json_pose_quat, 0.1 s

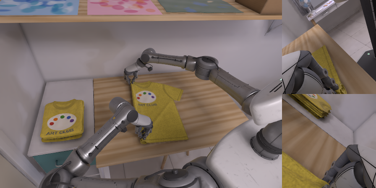R 810 -28 821, 4 0 -100, 37 93 2, 0, tips 16 38 134, 23 55 136, 5 53 136, -11 51 132. L 411 116 822, -7 0 -100, 37 93 -3, 0, tips 17 -40 134, 27 -52 135, 9 -52 136, -11 -51 132. Base. Camera 54 412 1557, 59 -42 -69, -52 -85 7
{"right": {"position": [0.810, -0.028, 0.821], "rotation": [0.018, 0.186, 0.982, 0.006], "gripper": 0.000, "thumb": [0.016, 0.038, 0.134], "index": [0.023, 0.055, 0.136], "middle": [0.005, 0.053, 0.136], "ring": [-0.011, 0.051, 0.132]}, "left": {"position": [0.411, 0.116, 0.822], "rotation": [0.035, -0.187, -0.982, 0.006], "gripper": 0.000, "thumb": [0.017, -0.040, 0.134], "index": [0.027, -0.052, 0.135], "middle": [0.009, -0.052, 0.136], "ring": [-0.011, -0.051, 0.132]}, "base": [0.000, 0.000, 0.000]}

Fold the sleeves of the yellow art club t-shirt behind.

{"right": {"position": [0.815, -0.017, 0.815], "rotation": [0.020, 0.187, 0.982, 0.006], "thumb": [0.020, 0.071, 0.120], "index": [0.021, 0.037, 0.127], "middle": [0.005, 0.041, 0.130], "ring": [-0.011, 0.052, 0.132]}, "left": {"position": [0.415, 0.127, 0.817], "rotation": [0.036, -0.186, -0.982, 0.004], "thumb": [0.021, -0.070, 0.120], "index": [0.020, -0.035, 0.127], "middle": [0.006, -0.042, 0.130], "ring": [-0.011, -0.052, 0.132]}}
